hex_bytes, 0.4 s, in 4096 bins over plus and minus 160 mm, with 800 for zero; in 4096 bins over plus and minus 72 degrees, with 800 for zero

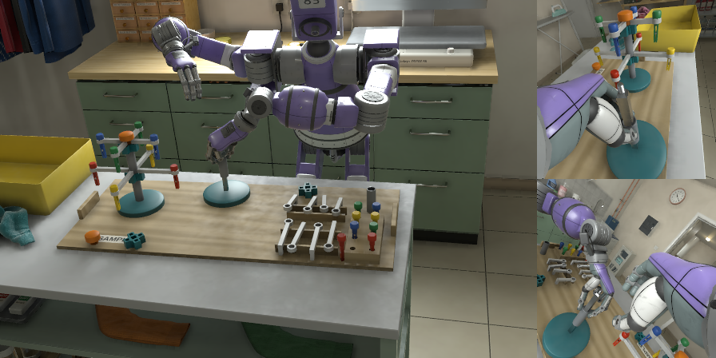R -266 630 1679, 14 93 -35, 35 -38 -86, 45, tips 15 17 124, 21 77 125, 4 77 125, -12 77 122. L -201 793 1601, -14 91 38, 93 -2 37, 18, tips 15 -29 124, 24 -62 125, 6 -62 125, -10 -43 56. Base. Camera 934, -4 48 88, 100 9 0

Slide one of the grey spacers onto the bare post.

8008008008008008008788008008008008008008008008008008008007247F69D6800800800F91800800800800800800800800800800800800800800800
